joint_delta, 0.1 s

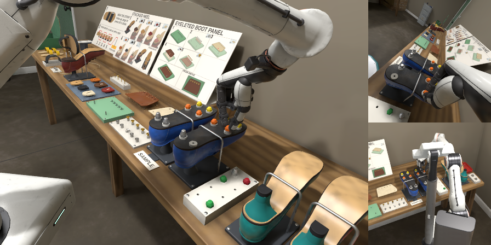R joints -25 39 68 5 100 -140, 555 373 142, -1 -2 -100, -60 80 -1, 0, tips 22 51 176, 23 79 178, 9 62 99, -14 58 88, -30 57 79. Torso joints 439. Base. Camera 458 -233 458, -4 88 -48, 100 8 6

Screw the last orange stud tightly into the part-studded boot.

R509408649633278711500t501507498i501494498m500500500r500500500l500500500 B500500500
